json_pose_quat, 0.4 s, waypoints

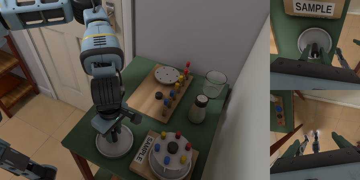R 359 -166 765, 0 0 -100, 0 -100 0, 110. L 452 119 894, 0 -1 -100, -52 -85 1, 33. Base. Camera 564 -220 1474, -8 68 -73, 99 10 -1
{"right": {"position": [0.359, -0.166, 0.765], "rotation": [0.000, -1.000, 0.000, 0.000], "gripper": 0.110}, "left": {"position": [0.452, 0.119, 0.894], "rotation": [0.005, 0.962, -0.271, 0.003], "gripper": 0.033}, "base": [0.000, 0.000, 0.000]}

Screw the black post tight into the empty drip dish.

{"left": {"position": [0.452, 0.119, 0.893], "rotation": [0.005, 0.986, 0.167, 0.001]}, "base": [0.000, 0.000, -0.001]}
